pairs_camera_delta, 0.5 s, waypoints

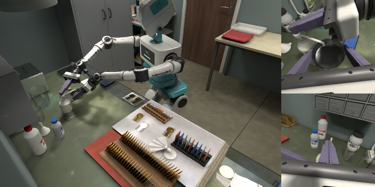R -537 -5 1304, -35 77 -53, -93 -21 31, 0. L -456 -1 1400, -73 44 53, 21 -59 78, 104. Base. Camera 942, -3 -80 -60

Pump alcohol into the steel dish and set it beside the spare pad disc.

R: position x=+0 y=-3 z=-2 rotation rx=+1.9 ry=+0.5 rz=-0.7 grip=+5 | L: position x=-1 y=+1 z=+0 rotation rx=+0.1 ry=+0.0 rz=-0.1 grip=-10 | base forward=+0 left=+0 turn_left=+0.0
